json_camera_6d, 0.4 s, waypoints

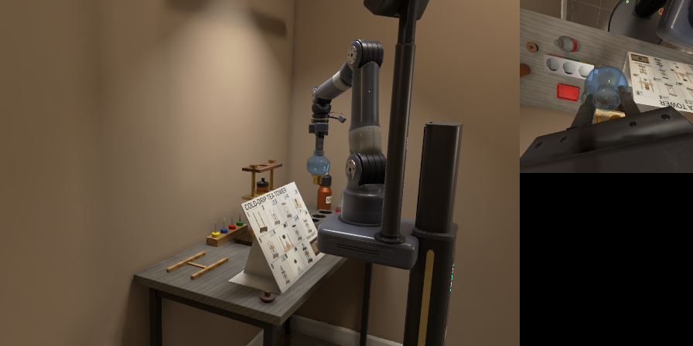R 236 -82 1808, -3 98 17, 2 17 -98, 44. Base. Camera 614, 3 -98 -18
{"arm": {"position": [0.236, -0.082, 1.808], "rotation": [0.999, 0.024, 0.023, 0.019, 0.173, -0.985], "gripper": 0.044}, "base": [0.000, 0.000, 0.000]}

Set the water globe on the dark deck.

{"arm": {"position": [0.114, -0.162, 1.794], "rotation": [0.999, 0.025, 0.023, 0.019, 0.172, -0.985], "gripper": 0.032}, "base": [0.000, 0.000, 0.000]}
